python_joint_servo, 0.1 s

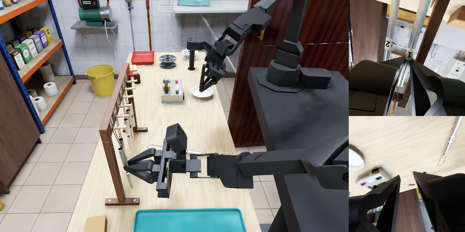R joints 47 11 100 -23 53 59, 414 -178 152, 43 1 -90, 0 100 1, 24. L joints 46 40 95 -119 60 143, 573 155 120, 100 4 -7, -4 100 0, 11. Camera 420 500 545, 10 -79 -61, -99 -12 -1
right.servo_j([0.828, 0.187, 1.752, -0.401, 0.927, 1.026])
right.gripper.move(0.024)
left.servo_j([0.808, 0.706, 1.666, -2.083, 1.039, 2.491])
left.gripper.move(0.011)

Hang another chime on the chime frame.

left.servo_j([0.808, 0.708, 1.664, -2.085, 1.041, 2.492])
left.gripper.move(0.001)
